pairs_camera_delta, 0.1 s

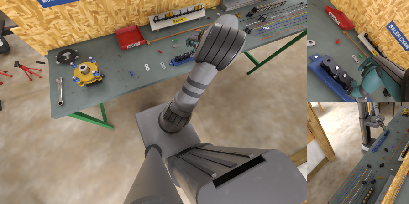R 235 -344 667, 0 36 93, -39 -86 33, 19, tips 13 17 90, 14 62 92, 6 36 62. Base. Camera 578, 0 -36 -93

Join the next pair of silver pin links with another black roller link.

position x=+0 y=+0 z=+0 rotation rx=+0.0 ry=-0.1 rz=+0.0 thumb thumb_x=+0 thumb_y=+0 thumb_z=+0 index index_x=+0 index_y=+1 index_z=+0 middle middle_x=+0 middle_y=+0 middle_z=+0 | base forward=+1 left=-11 turn_left=+0.0
